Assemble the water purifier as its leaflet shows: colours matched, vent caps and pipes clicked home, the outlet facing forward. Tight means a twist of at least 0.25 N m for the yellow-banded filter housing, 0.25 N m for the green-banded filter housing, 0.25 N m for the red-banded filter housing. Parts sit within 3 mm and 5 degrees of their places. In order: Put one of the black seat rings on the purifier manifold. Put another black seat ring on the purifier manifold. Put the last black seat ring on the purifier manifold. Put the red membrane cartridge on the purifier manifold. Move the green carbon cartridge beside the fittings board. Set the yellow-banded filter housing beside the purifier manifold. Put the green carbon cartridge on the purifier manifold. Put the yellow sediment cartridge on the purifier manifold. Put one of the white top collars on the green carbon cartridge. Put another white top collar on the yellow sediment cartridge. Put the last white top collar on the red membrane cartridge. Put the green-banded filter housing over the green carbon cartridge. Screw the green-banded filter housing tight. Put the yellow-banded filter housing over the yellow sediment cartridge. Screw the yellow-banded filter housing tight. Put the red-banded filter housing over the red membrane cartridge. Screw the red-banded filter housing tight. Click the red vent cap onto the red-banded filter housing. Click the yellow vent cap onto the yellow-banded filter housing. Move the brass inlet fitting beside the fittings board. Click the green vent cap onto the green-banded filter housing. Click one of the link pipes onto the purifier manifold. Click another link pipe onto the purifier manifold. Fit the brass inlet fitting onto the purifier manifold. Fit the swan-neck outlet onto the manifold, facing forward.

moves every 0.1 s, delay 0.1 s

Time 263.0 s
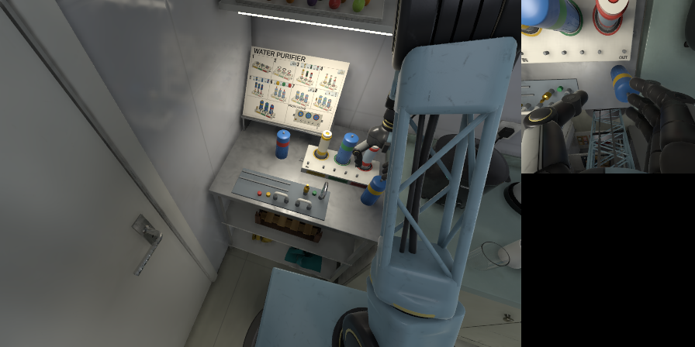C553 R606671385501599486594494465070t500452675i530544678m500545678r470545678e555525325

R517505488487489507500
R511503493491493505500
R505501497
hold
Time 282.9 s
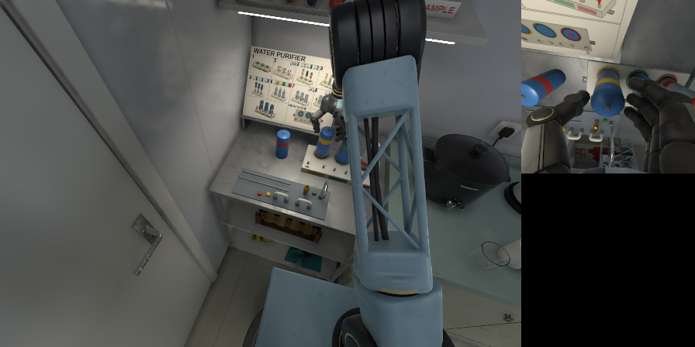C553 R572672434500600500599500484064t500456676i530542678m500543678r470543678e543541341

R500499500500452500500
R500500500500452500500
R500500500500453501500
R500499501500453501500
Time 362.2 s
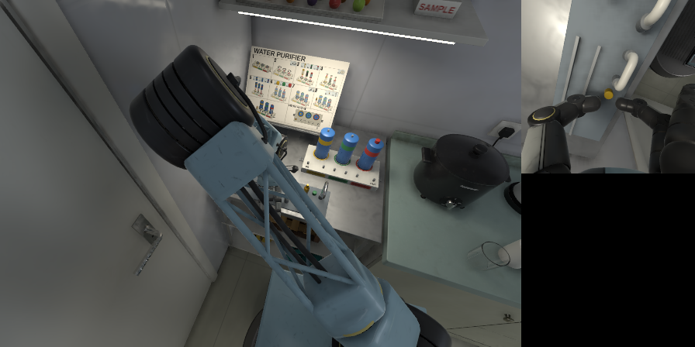C553 R510706381500600500501500400022t500476658i530622659m500522661r470624657e481549311

R500503499
R499511498
R499515498
R500513499
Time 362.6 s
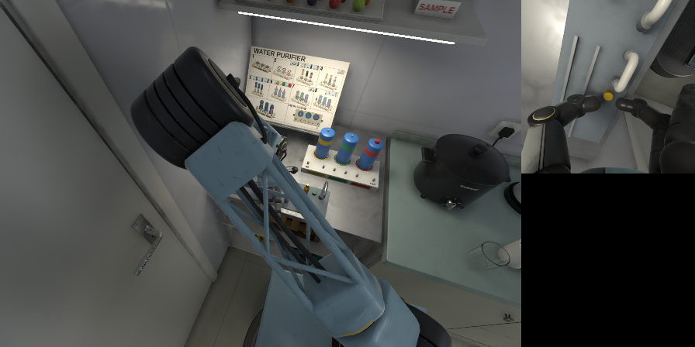C553 R510708381500600500501500400022t500476658i530622659m500522661r470624657e481550312

R500508500
hold
R500501500
hold
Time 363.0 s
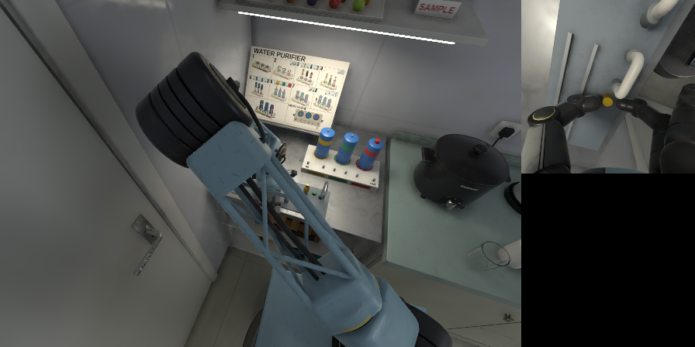C553 R510712381500600500501500400022t500476658i530622659m500522661r470624657e481552314

hold
Rt500504500i500502498m500496500
Rt500505500m500494500
hold
Rt500504500i500503497m500494500
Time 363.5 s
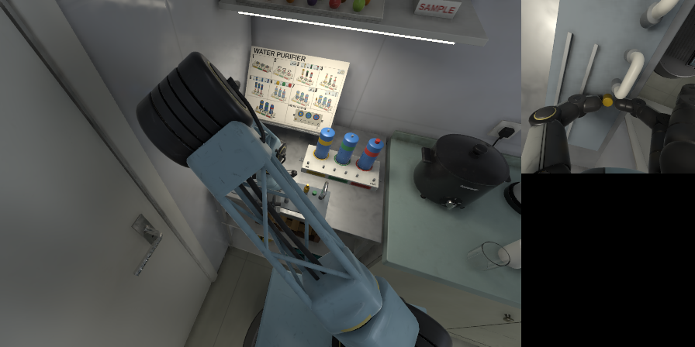C553 R510712381500600500501500400017t500479658i530622660m500519661r470624657e481552315

Rt500503500
Rt500499499m500498499
Rt500501498i500501499m500495497r500497503
Ri500499501r500494505
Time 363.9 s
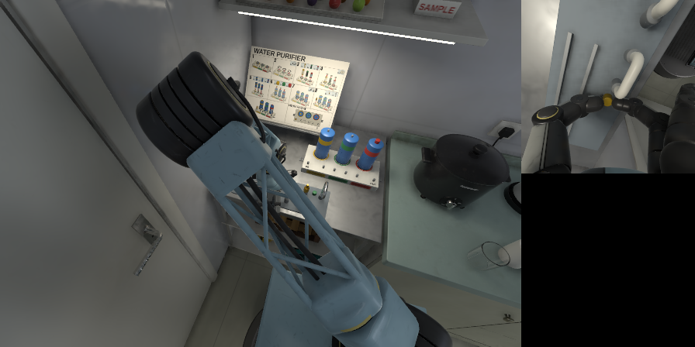C553 R510712381500600500501500400012t500481658i530621660m500516661r470624657e481552315

R500497500t500503498i500497502m500495497r500493506
R500492500i500497502m500496498
R501491500i500497502r500494504
R501495500t500504498i500493505m500495498r500495504
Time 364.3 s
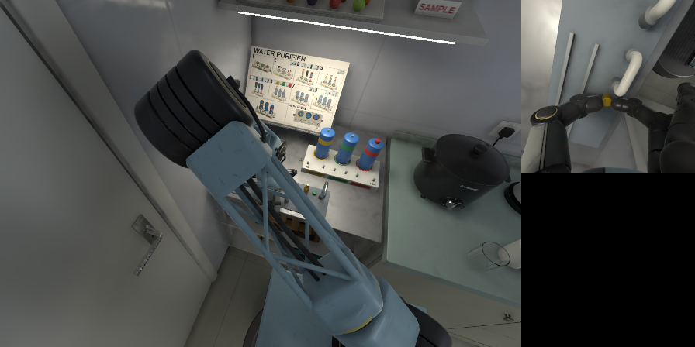C553 R510710381500600500501500400010t500481658i530617663m500514660r470618663e481551314

Ri500492506m500494498r500493505
Rt500505498i500492505m500493497r500492505
Ri500492505r500494504
R501494500t500506497i500493504r500493504
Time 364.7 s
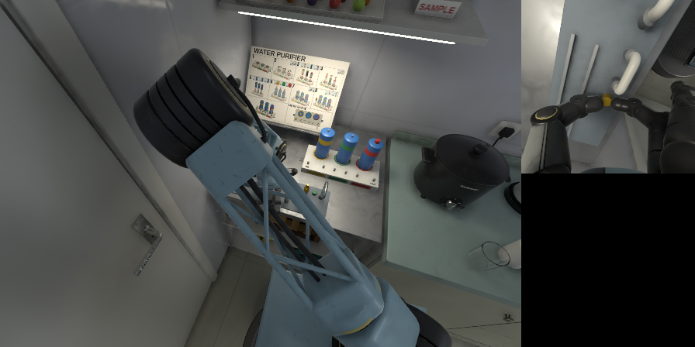C553 R510710381500600500501500400010t500481658i530608669m500514660r470608669e481551313

R501485500i500492504m500492496r500493504e499493491
R503473502e501487486
R507463506500499500500i500494503r500494503e506482485
R514459512499498500500i500494503r500495502
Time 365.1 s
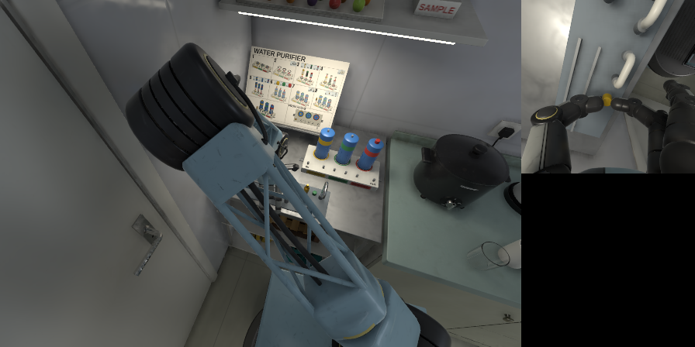C553 R511701381500600500501500400010t500481658i530600674m500514660r470602673e482547310

R521460517499497500500
R527466522500497500500r500496502
R532473527500496500500
R536479530499496500500
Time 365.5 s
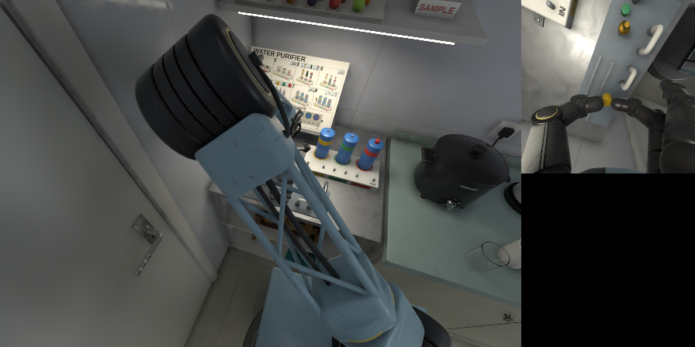C553 R521685390500600500505500400010t500481658i530595676m500514660r470596676e488540308

R537483531499496500500
R538485531500496500500
R538485531501495500500
R538485531501495499500
